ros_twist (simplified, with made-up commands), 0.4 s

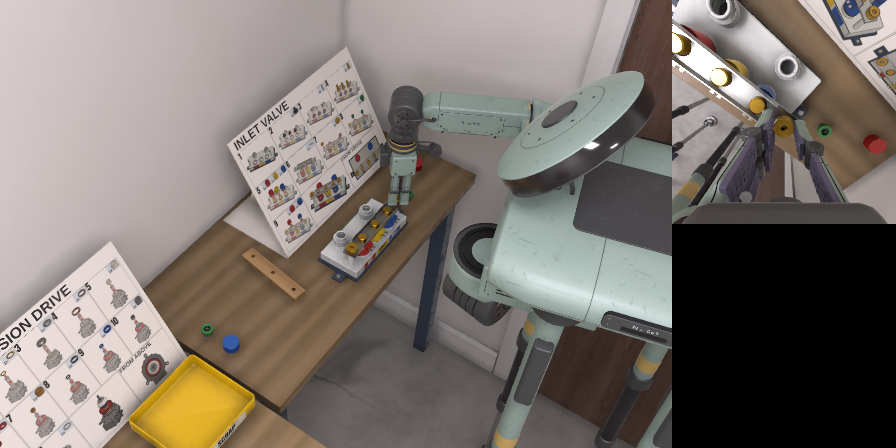R 471 -275 860, 0 0 -100, 42 -91 0, 22. Base. Camera 175 967 2178, 22 -63 -75, -94 -35 2

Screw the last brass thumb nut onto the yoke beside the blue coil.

twist: {linear: {x: 0.000, y: 0.000, z: 0.000}, angular: {x: 0.00, y: 0.00, z: 0.00}}
gripper: {position: 0.038}
cmd_vel: {linear: {x: 0.000, y: 0.000}, angular: {z: 0.000}}
